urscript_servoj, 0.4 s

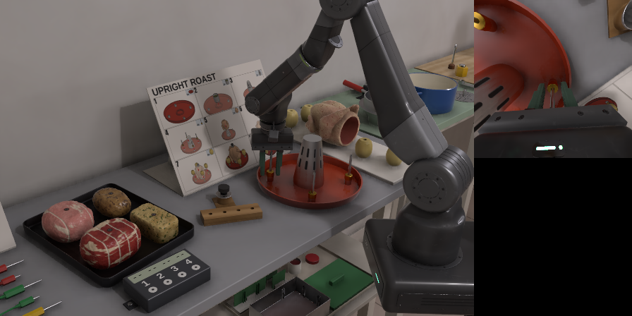R joints 36 42 94 0 44 50, 399 -329 36, 0 0 -100, 100 7 0, 32. Torso joints 502. Camera 485 1054 763, 0 -89 -45, -100 -2 2
servoj([0.6300, 0.7390, 1.6354, -0.0016, 0.7691, 0.8716])
rq_move(181)
set_torso([0.502])

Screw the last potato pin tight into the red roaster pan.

servoj([0.6294, 0.7406, 1.6349, -0.0014, 0.7689, -0.0485])
